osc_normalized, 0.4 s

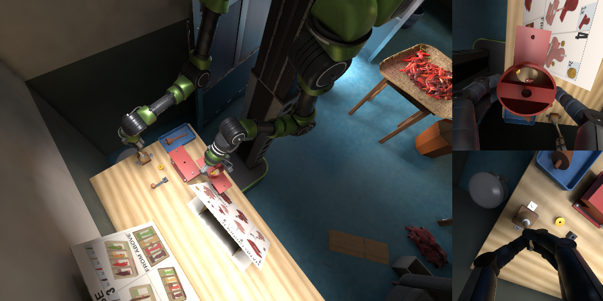R 584 -169 943, -1 9 -100, -64 76 8, 0, tips 0 -6 144, 12 1 144, -12 9 147. L 365 180 1103, 0 0 -100, 100 6 0, 73, tips 0 45 145, 12 -45 147, -12 -45 147. Base. Camera 568 428 1963, -30 -30 -91, -81 59 8

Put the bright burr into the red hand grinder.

[0.000, 0.001, 0.065, 0.000, 0.000, 0.000, 1.00, 0.000, 0.000, 0.000, 0.000, 0.000, 0.000, 0.000, 0.000, 0.000, 0.000, 0.000, 0.000, 0.000, 0.000, 0.000, 0.07, 0.000, 0.000, 0.000, 0.000, 0.000, 0.000, 0.000, 0.000, 0.000, 0.000, 0.000, 0.000]
